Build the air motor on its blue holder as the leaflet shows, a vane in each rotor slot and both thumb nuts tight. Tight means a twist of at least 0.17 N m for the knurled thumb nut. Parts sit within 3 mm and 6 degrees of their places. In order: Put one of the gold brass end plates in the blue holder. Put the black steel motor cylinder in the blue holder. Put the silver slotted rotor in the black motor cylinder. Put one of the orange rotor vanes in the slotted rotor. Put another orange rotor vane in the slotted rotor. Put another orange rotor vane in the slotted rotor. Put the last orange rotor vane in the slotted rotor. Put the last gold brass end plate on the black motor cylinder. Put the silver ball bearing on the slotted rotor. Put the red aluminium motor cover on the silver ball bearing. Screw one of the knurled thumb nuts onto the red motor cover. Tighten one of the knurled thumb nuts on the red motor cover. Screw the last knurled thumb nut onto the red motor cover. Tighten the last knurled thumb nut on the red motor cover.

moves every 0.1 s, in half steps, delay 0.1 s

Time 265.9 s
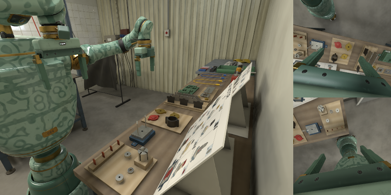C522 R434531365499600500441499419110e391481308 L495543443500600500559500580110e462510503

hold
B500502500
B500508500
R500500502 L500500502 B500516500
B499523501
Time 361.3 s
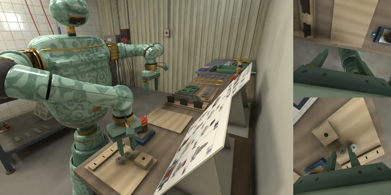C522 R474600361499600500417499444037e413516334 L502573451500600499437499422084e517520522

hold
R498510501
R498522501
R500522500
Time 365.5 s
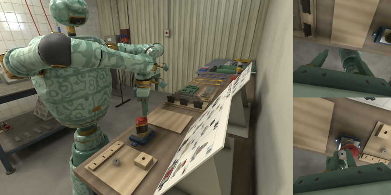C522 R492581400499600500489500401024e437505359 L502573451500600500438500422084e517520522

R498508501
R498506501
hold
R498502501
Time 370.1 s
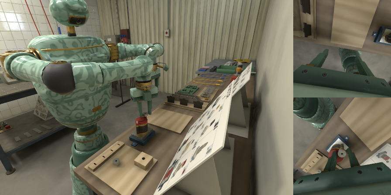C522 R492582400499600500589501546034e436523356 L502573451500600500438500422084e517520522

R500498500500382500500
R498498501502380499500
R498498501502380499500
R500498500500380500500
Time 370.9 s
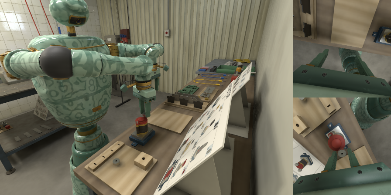C522 R492582400499600500435500576034e436513357 L502573451500600500438500422084e517520522

R498498501500382500500
R500498500500382500500
R500498500500380500500
R498500501501380502500
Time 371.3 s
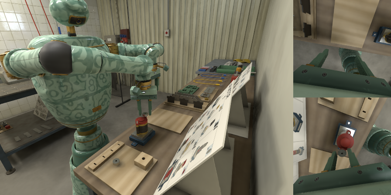C522 R492582400499600499400499497034e437510357 L502573451500600500438500422084e517520522

R498500501501380502500
R500498500502382499500
R498498501502382499500
R498500501500380500500
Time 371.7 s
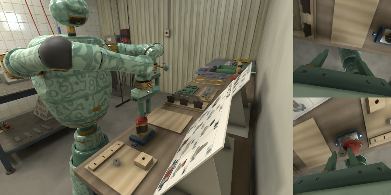C522 R492582400499600500440500420034e437507358 L502573451500600500438500422084e517520522

R498500501500408500481
R500498500500456500500
R500498500500488500500
hold
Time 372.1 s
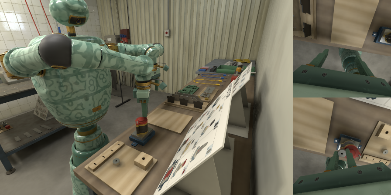C522 R492582400499600500489500401024e437505359 L502573451500600500438500422084e517520522

R498498501500528500500
R498498501500574500500
R498498501500608500500
R500498503500618500500
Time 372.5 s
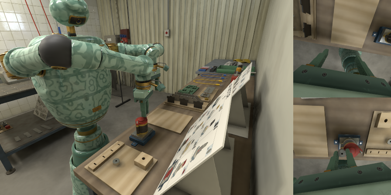C522 R492582400499600500445500416024e437506358 L502573451500600500438500422084e517520522

R500498503500620500500e498516494
R501498502500620500500
R501498502500620500500
R501498502500620500500
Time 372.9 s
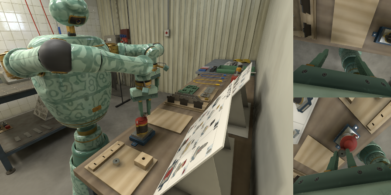C522 R492582400499600500402499480024e437509358 L502573451500600500438500422084e517520522

R501498502500620500500
R501498502500620500500
R501498502500618500500
R501498502500620500500
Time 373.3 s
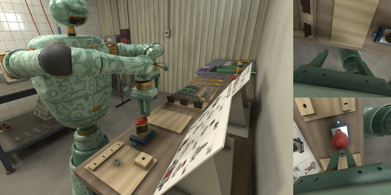C522 R492582400499600499430500572024e437512357 L502573451500600500438500422084e517520522

R501498502500622500500e499524496
R501498502500622500500
R501498502500620500500
R501498502500618500500
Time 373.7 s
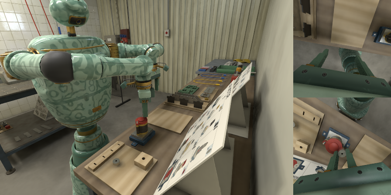C522 R492582400499600499502501600024e436515356 L502573451500600500438500422084e517520522

R501498502500620500500
R501498502500620500500
R501498502500620500500
R501498502500620500500
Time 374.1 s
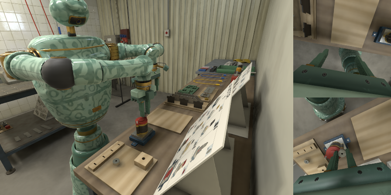C522 R492582400499600500579501561024e436520356 L502573451500600500438500422084e517520522

R501498502500620500500e498530501
R501498502500620500500
R501498502500620500500
R501500502500620500500
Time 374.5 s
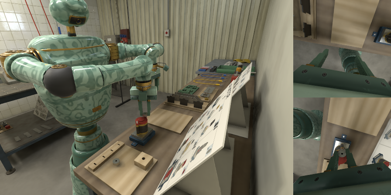C522 R492582400499600500597501477024e436525356 L502573451500600500438500422084e517520522

R501500502500594500500
R501500502500546500500
hold
hold
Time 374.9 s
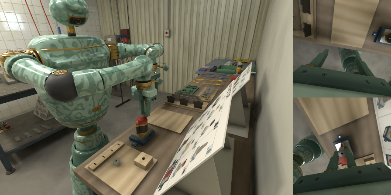C522 R492582400499600500571501430023e435529356 L502573451500600500438500422084e517520522

R500500500500498500510
hold
hold
hold
R498498501500492500500
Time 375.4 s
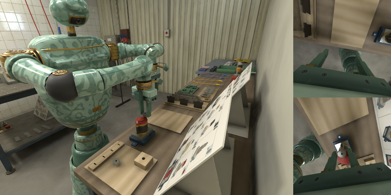C522 R492582400499600500571501430033e435529356 L502574451500600500438500422084e517520522

R500498500500450500500
R500498500500406500500
R500498500500384500500
R498498501500380500500
